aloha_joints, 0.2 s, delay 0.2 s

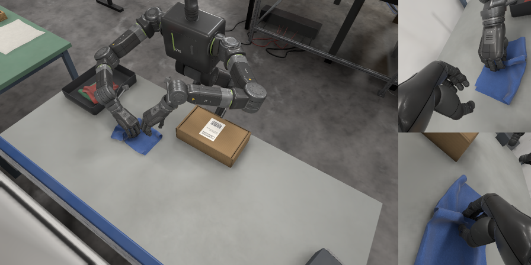R joints 76 18 -66 73 91 -71 -43, 539 13 854, 1 1 -100, 1 100 1, 3, tips 16 43 120, 21 59 124, 4 63 123, -12 62 121, -28 64 110. L joints 97 49 -78 100 87 -67 12, 539 161 992, -1 0 -100, -76 65 0, 30, tips 15 -24 124, 21 -69 125, 4 -70 126, -12 -70 121, -27 -72 109. Torso joints 232. Base. Camera 1019 671 1883, -51 -31 -80, -55 83 3
[1.701, 0.852, -1.358, 1.740, 1.510, -1.168, 0.204, 0.32, 0.015, -0.024, 0.124, 0.021, -0.069, 0.125, 0.004, -0.070, 0.126, -0.012, -0.070, 0.121, -0.027, -0.072, 0.109, 1.318, 0.318, -1.160, 1.275, 1.590, -1.239, -0.751, 0.03, 0.016, 0.043, 0.120, 0.021, 0.059, 0.124, 0.004, 0.063, 0.123, -0.012, 0.062, 0.121, -0.028, 0.064, 0.110, 0.232, 0.000, 0.000, 0.000]

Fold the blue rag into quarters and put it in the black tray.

[1.701, 0.852, -1.358, 1.740, 1.510, -1.168, 0.204, 0.32, 0.015, -0.024, 0.124, 0.021, -0.069, 0.126, 0.004, -0.070, 0.126, -0.012, -0.069, 0.121, -0.028, -0.072, 0.109, 1.324, 0.307, -1.165, 1.265, 1.586, -1.243, -0.746, 0.00, 0.018, 0.061, 0.112, 0.020, 0.046, 0.120, 0.004, 0.055, 0.122, -0.013, 0.057, 0.121, -0.028, 0.059, 0.110, 0.231, 0.000, 0.000, 0.000]
